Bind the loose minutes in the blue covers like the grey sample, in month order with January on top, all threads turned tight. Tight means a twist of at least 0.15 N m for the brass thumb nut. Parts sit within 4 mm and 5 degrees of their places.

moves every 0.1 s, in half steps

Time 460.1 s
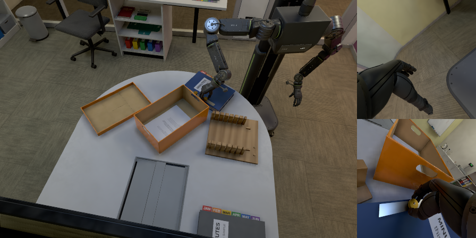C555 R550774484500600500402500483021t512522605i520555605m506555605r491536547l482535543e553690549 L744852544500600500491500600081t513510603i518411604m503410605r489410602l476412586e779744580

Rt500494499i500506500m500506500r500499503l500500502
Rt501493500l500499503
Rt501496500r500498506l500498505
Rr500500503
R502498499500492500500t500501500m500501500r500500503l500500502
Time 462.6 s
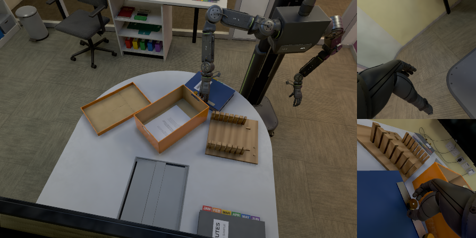C555 R550774484500600500491500400032t512517605i520561605m506562606r492534556l482533550e555673554 L744852544500600500491500600081t513510603i518411604m503410605r489410602l476412586e779744580

R504500499500446500500
R502500499500446500500
R502500499500446500500
R503500500500452500500
R503500500500460500500
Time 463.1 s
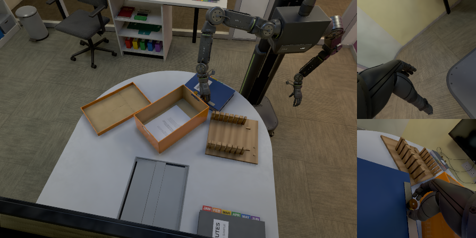C555 R550774483500600500527500404032t512517605i520561605m506562606r492534556l482533550e555669544 L744852544500600500491500600081t513510603i518411604m503410605r489410602l476412586e779744580

R501498502500472500500
hold
R501498502500492500500
hold
hold
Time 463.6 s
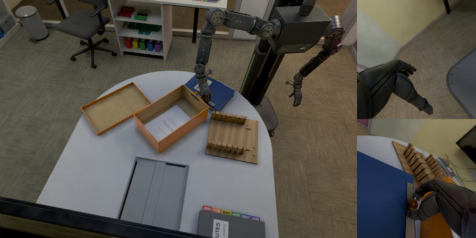C555 R550774484500600499539500408032t512517605i520561605m506562606r492534556l482533550e555669542 L744852544500600500491500600081t513510603i518411604m503410605r489410602l476412586e779744580

hold
Rt500504500i500498501m499496500
Rt500509500i500492501m499491500
Rt500509500i500490500m500491500
R503500500t501510497i499495498m500495498r500500499
Rt502519493i499494497m500494496r500500497l500500498
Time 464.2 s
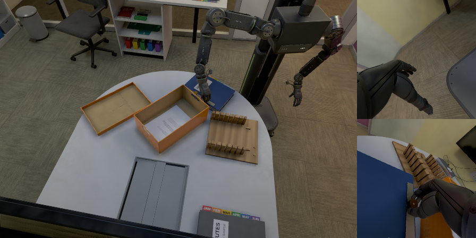C555 R550774484500600499539500408018t512523605i520554606m505554605r492534556l482533550e555669542 L744852544500600500491500600081t513510603i518411604m503410605r489410602l476412586e779744580

Rt503529487i498489495m499489494l501500498
Rt504529487i498487495
Rt504529487i498486495m500488495r500500498l501501498
Rr500500498
Rr500500498l500500498
Rr500500498l500500498
hold
Rr500500498l500500498
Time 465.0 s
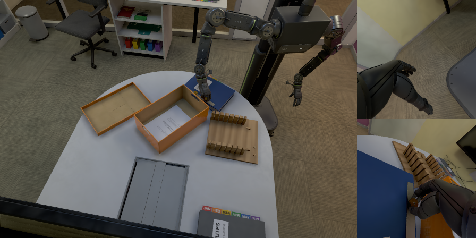C555 R550774484500600500539500408015t512525604i520554604m506552604r492533550l482534545e555669542 L744852544500600500491500600081t513510603i518411604m503410605r489410602l476412586e779744580

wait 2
Rr500501499l500501499
R503498498500502500500
R503498498500512500500
R503498498500522500500
R503498498500530500500r500501499
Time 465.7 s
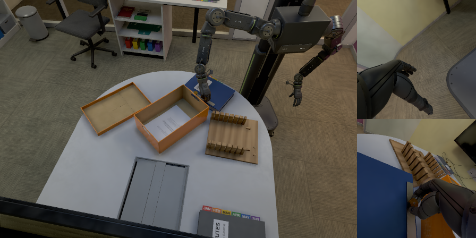C555 R550774484500600500533500406015t512525604i520554604m506552604r492534548l482535543e555669542 L744852544500600500491500600081t513510603i518411604m503410605r489410602l476412586e779744580

R503498498500534500500
R503498498500536500500
R503498498500538500500
R503498498500538500500
R502498499500538500500t507529487i498488496r499501499l500501500
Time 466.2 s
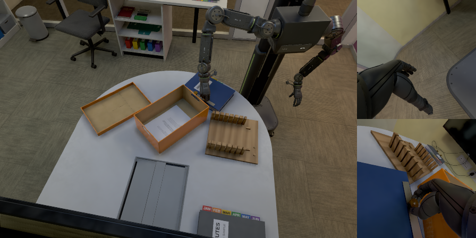C555 R550774484499600500510500400014t509526604i520553604m506553604r492535547l482535543e555670547 L744852544500600500491500600081t513510603i518411604m503410605r489410602l476412586e779744580

R502498499500538500500
R502498499500538500500
R502498499500532500500t509529487
R500498497500524500500
R500498497500518500500
